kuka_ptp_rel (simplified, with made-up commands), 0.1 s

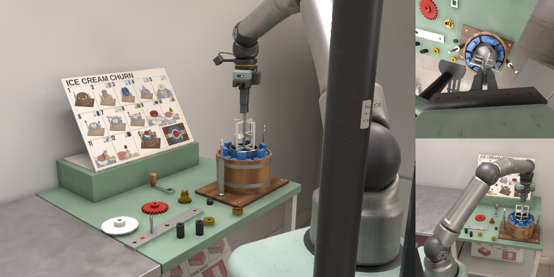R joints 25 39 18 74 -12 69 -50, 633 -146 262, 0 0 -100, 69 -72 0, 9. Torso joints 573. Base. Camera -409 505 512, 86 -43 -27, -45 -89 -1

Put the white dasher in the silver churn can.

PTP_REL {A1 -0.01, A2 0.55, A3 -0.16, A4 0.91, A5 -0.16, A6 -1.44, A7 0.12}
GRIP(0.0)
